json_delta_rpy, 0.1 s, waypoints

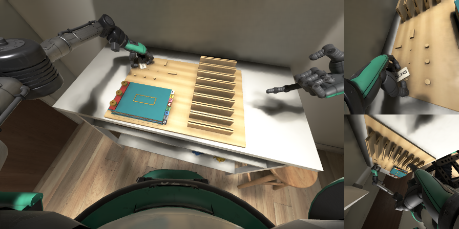R 402 -306 238, 32 91 27, -7 31 -95, 56, tips 17 21 106, 26 143 97, 6 40 64, -10 38 59, -21 38 54. L 668 170 9, 0 1 -100, -35 94 1, 25, tips 16 -19 106, 17 -74 108, 6 -44 75, -10 -40 66, -22 -39 60. Base. Head 1 52. Camera 131 2 446, 49 1 -87, 2 -100 0

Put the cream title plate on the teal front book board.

{"right": {"position": {"x": 0.2, "y": 0.2, "z": 1.1}, "rotation": {"roll": -0.1, "pitch": 0.5, "yaw": -0.4}, "index": {"index_x": -0.1, "index_y": -0.5, "index_z": 0.0}, "middle": {"middle_x": -0.1, "middle_y": 0.7, "middle_z": 1.4}, "ring": {"ring_x": -0.3, "ring_y": 0.0, "ring_z": 0.4}, "little": {"little_x": -0.3, "little_y": 0.1, "little_z": 0.4}}, "left": {"position": {"x": -0.1, "y": -0.5, "z": -1.8}, "rotation": {"roll": 0.0, "pitch": -0.1, "yaw": 0.0}, "thumb": {"thumb_x": 0.0, "thumb_y": -0.5, "thumb_z": 0.6}, "index": {"index_x": -0.1, "index_y": 0.1, "index_z": 0.2}, "middle": {"middle_x": -0.2, "middle_y": 0.0, "middle_z": -0.5}, "ring": {"ring_x": -0.1, "ring_y": 0.0, "ring_z": -0.6}, "little": {"little_x": 0.6, "little_y": 0.1, "little_z": -0.9}}, "base": {"forward": 0.1, "left": 0.0, "turn_left": 0.0}, "head": {"pan": 0.7, "tilt": -1.0}}
